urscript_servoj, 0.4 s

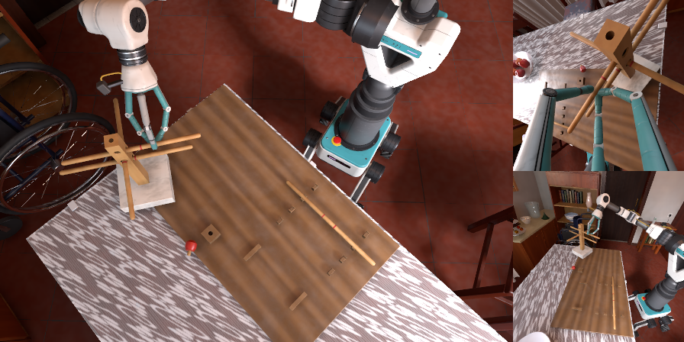R joints 117 73 -82 80 -75 84 -37, 664 -404 253, 43 32 -84, -57 -62 -53, 5, tips 0 -17 199, 3 3 198, -5 3 198. Torso joints 187. Base. Camera 875 24 1083, -31 -19 -93, -53 85 0
servoj([2.0415, 1.2821, -1.4225, 1.3992, -1.3015, 1.4610, -0.6379])
rq_move(247)
set_thumb([0.000, -0.017, 0.199])
set_index([0.003, 0.003, 0.198])
set_middle([-0.005, 0.003, 0.198])
set_torso([0.187])
set_base([0.000, 0.000, 0.0000])

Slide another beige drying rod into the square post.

servoj([2.0322, 1.2471, -1.4203, 1.2975, -1.3076, 1.4649, -0.7055])
set_thumb([0.000, -0.005, 0.195])
set_index([-0.010, -0.009, 0.191])
set_middle([0.008, -0.004, 0.192])
set_base([0.000, 0.000, 0.0001])
